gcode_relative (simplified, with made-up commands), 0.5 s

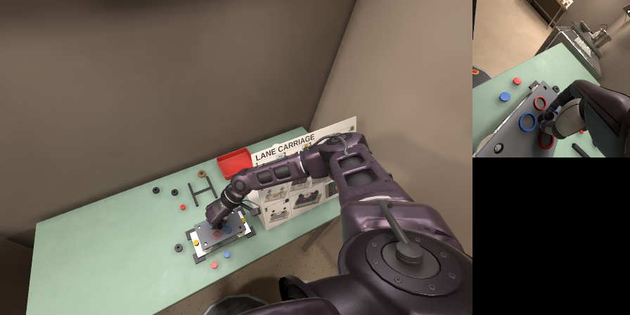R 376 -99 81, 1 0 -100, -5 100 0, 6, tips 13 26 104, 13 51 105, 6 38 53, -8 35 47, -18 35 43. Base. Camera 119 -36 759, 56 -27 -78, -44 -90 0

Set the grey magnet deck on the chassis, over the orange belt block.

G91 G1 X0.3 Y0.8 Z-11.0 A0.0 B0.0 C0.0 S0.0
